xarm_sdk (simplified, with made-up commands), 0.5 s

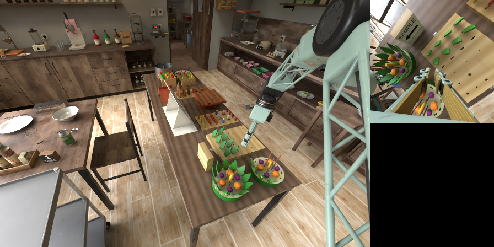R 767 340 119, -30 7 -95, 95 5 -30, 17. Base. Camera 48 261 788, 62 45 -64, 59 -80 0
arm.set_servo_cartesian([767.0, 339.9, 119.5, -162.6, -4.4, 91.5])
arm.set_gripper_position(82)
base.move(0.0, 0.0, 0.0)

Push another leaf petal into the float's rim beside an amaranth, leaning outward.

arm.set_servo_cartesian([785.6, 358.4, 107.4, -152.7, -1.1, 58.5])
base.move(0.0, 0.1, 0.0)
